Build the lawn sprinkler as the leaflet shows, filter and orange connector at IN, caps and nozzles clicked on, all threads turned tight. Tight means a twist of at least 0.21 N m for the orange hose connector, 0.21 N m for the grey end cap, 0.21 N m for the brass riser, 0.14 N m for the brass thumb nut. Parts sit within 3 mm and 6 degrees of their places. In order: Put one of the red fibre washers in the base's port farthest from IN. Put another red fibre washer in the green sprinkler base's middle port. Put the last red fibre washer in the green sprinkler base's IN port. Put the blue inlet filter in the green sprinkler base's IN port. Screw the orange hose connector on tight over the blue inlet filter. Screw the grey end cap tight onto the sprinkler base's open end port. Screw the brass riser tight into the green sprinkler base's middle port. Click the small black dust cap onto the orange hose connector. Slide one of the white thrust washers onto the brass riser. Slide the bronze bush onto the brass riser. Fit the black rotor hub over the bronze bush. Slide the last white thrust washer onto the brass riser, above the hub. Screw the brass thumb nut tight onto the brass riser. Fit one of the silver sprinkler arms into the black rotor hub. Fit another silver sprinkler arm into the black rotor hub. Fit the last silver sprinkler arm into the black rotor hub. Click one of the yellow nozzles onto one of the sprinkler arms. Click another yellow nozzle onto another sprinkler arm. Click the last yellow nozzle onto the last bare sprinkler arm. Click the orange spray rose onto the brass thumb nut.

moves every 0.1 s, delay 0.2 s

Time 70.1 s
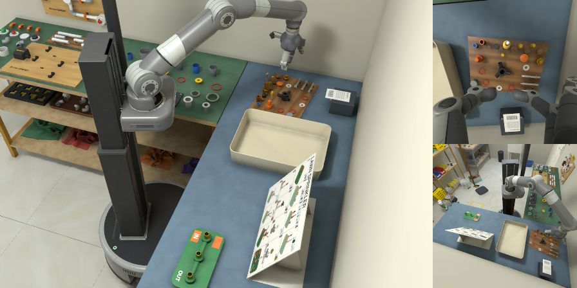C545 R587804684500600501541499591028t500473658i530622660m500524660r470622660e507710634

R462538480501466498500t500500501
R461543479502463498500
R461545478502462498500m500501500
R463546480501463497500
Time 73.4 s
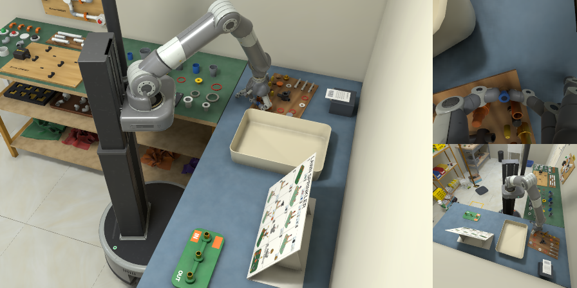C545 R554853667504600508433497574013t500479657i530617663m500515659r470617663e510705619

R491501492500497501500i500492505m500480489r500492505
R489501489500497500500i500493504r500493504
R487501489500497500500i500492504r500493504
R488501490500497500500
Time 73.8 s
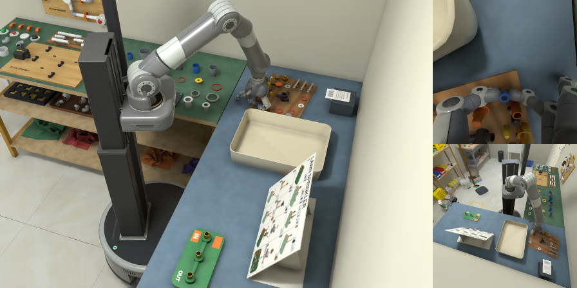C545 R553853665504600509431496573013t500480658i530607670m500516659r470607670e510704618

R490501491500497500500i500494503r500495503
R492501493499497500500i500494503r500496502
R495502495t500509495i500496502m500486492r500498501
R497502497500499500500t500503499i500499500m500496498r500501499
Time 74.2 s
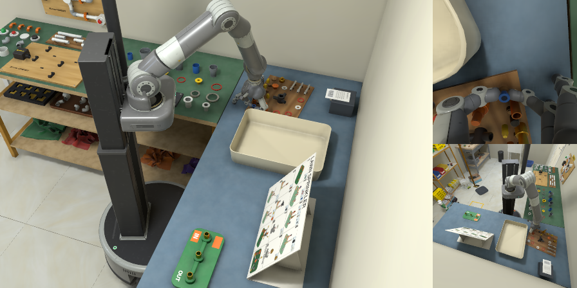C545 R548852661504600509428496570012t500480658i530601673m500515660r470600674e509701615

Rt500499500i500501499m500501500r500503498
Rt500497500m500502500
Rt500496500i500501500m500504500
Rt500495500i500501500m500505500r500502499
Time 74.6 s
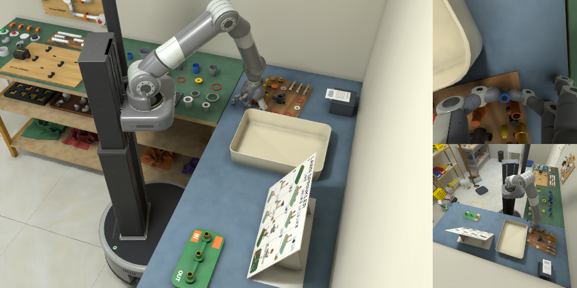C545 R547852660503600509427496569013t500479658i530600673m500516660r470599674e509701614

Rt500494500i500507496m500508500r500512493
Rt500497500i500515490m500506500r500516490
Ri500518488r500516489
Ri500518487r500513490
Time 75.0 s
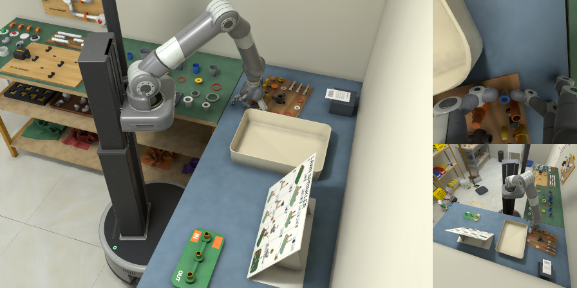C545 R547853660503600509427496569023t500475658i530603672m500521660r470603672e509701614

Ri500510492r500509493
Rr500506495
hold
Rr500501499
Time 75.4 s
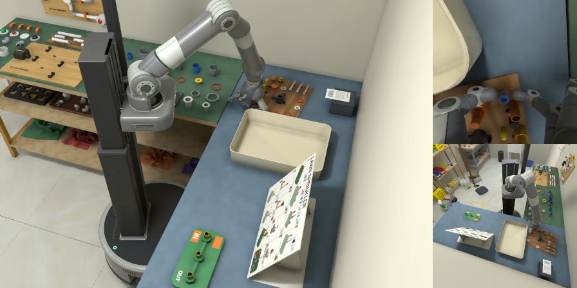C545 R547853660503600509427496568028t500473657i530623658m500525660r470621660e508701615

Rr500503497
R500497500
R500489500r500503497
R500477500t500499500m500501500r500503497
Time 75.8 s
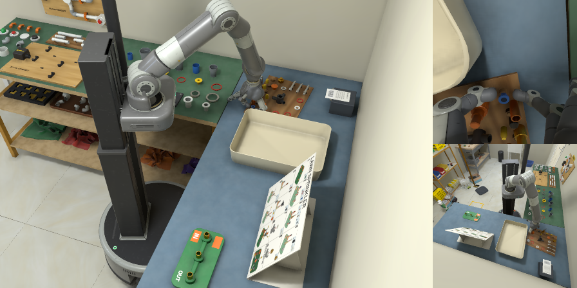C545 R547853660504600509427496568028t500473658i530624657m500525660r470622659e508701615

R500461500500502501500
R502449501500508501500
R511447503500522502500
R523453506500535503500
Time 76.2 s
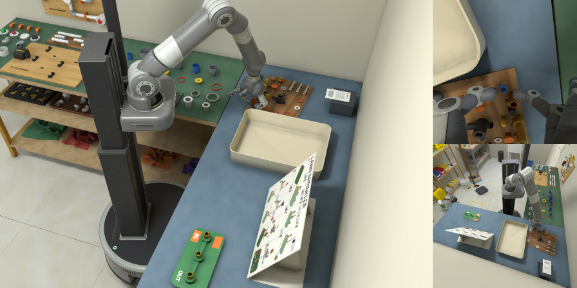C545 R547840660504600509429496571030t500473658i530624657m500525660r470622659e501691610

R538469511500541503500
R549485515500542503500
R555500516500542503500
R555510516500541502500
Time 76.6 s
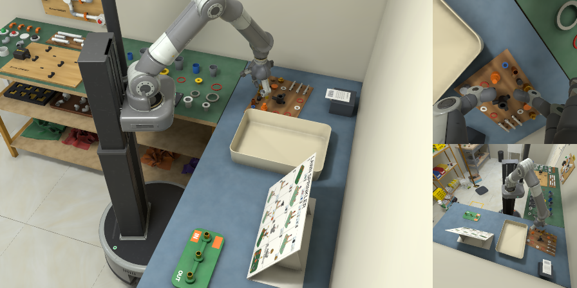C545 R557823663505600508467494594030t500472658i530624657m500526660r470622659e497687613

R553517515501541501500
R551521515501541500500
R548524514501539500500
R544526513501536500500
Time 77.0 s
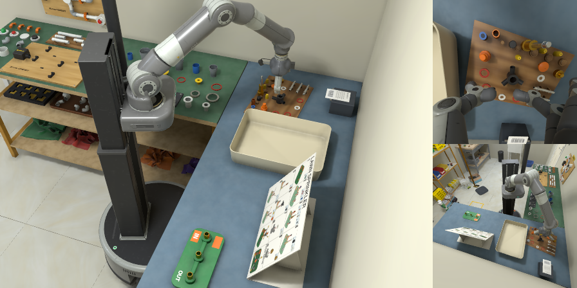C545 R581826669504600505530494595030t500472658i530624657m500526660r470622659e507702624

R538525510501532500500
R533524508501529499500
R528524507501526499500
R519520505501519499500
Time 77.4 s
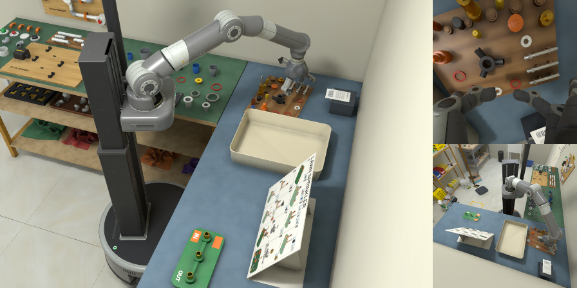C545 R600836675504600503577495564030t500472658i530624657m500526660r470622659e515726634

R510515502501512499500
R504507501
R502503500500501499500
hold
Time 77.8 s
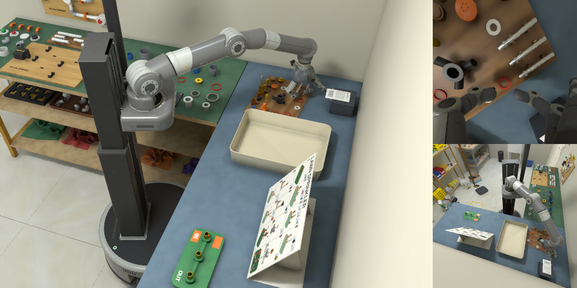C545 R608844677505600502593494538030t500472658i530624657m500526660r470622659e519745637

hold
R500509499
R500518499
R500520500
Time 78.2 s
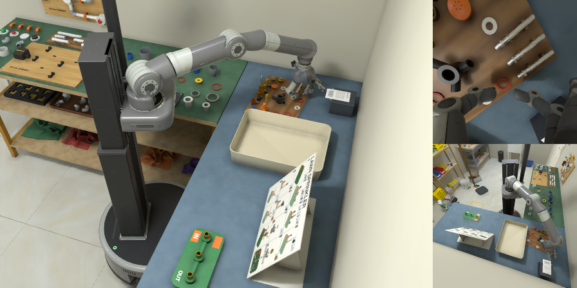C545 R609845677506600502593493537030t500472658i530624657m500526660r470622659e519746637

R500514500
R500507500
Rt500499501
hold
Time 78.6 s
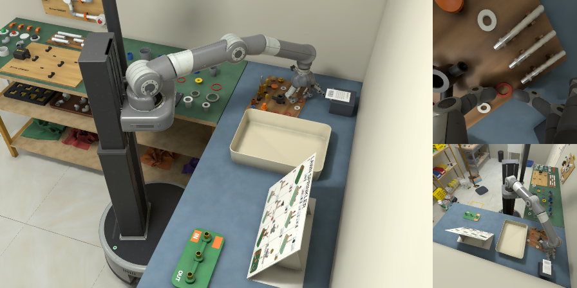C545 R609852677506600502593494537030t500473657i530624657m500526660r470622659e520751637

Rt500503501m500496500r500503498
Rm500495500
Rt500503501
Rt500502501m500500501
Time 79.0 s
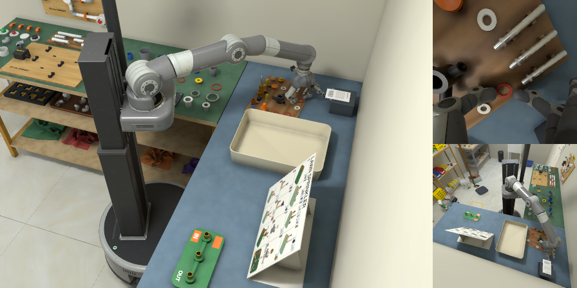C545 R609852677506600502593493537028t500473656i530624657m500525660r470622659e520752637

Rt500502502m500501500
hold
Rt500502502
Rt500502501
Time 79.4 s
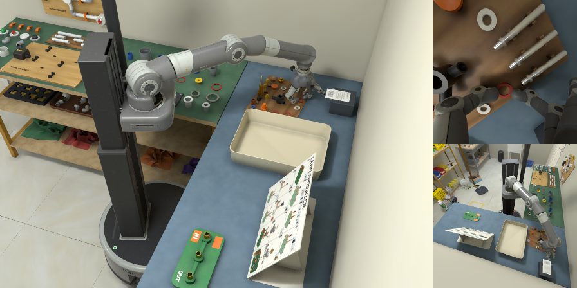C545 R609852677506600502593493537022t500478657i530624657m500523660r470624657e520752637

Rt500502501
Rt500502501
Rt500502501
Rt500502501
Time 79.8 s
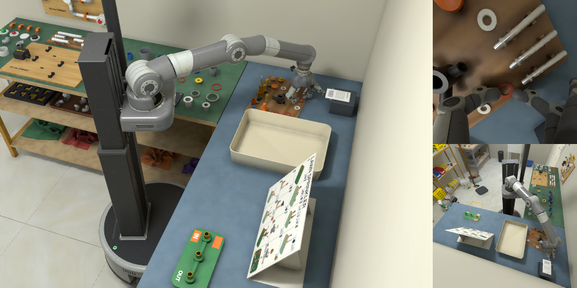C545 R609852677506600502593493537021t500480657i530624657m500524660r470624657e520752637

hold
Rt500502501
hold
Rt500502501
Rt500499500m500499499
Ri500499501m500496498r500499501
R500502499t500500499i500493506m500494497r500493506
R500498499
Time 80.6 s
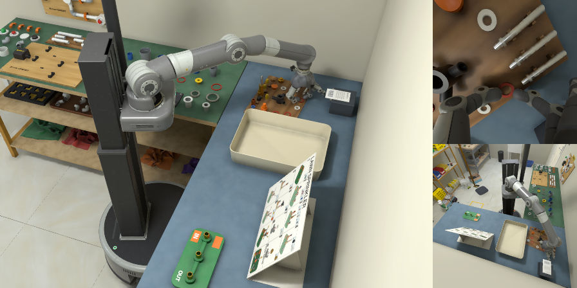C545 R609852677506600502593493537020t500482657i530624657m500526661r470624657e520752637

R500494499i500492506m500494498r500492506
R500486500i500492506r500492506
R500481500t500501500i500492506m500498500r500492506
R500485500t500502502i500509493m500497502r500509493
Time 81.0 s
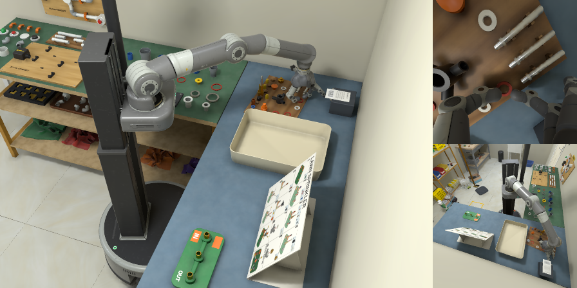C545 R609851677506600502593493537015t500482656i530617663m500520658r470617663e519750637

R499496499500500500500
R500500500t500503501i500511491m500497501
Rt500504500m500495500
Rt500504500m500495500
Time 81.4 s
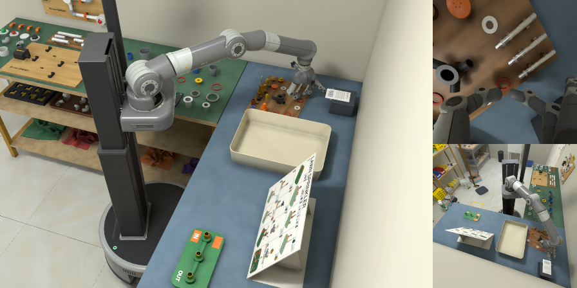C545 R609846677506600503593493537011t500483658i530622659m500517660r470622659e519746637

Rt500504500m500495500
Rt500504500m500495500
R500501500t500504500m500495500
R500508500m500495500
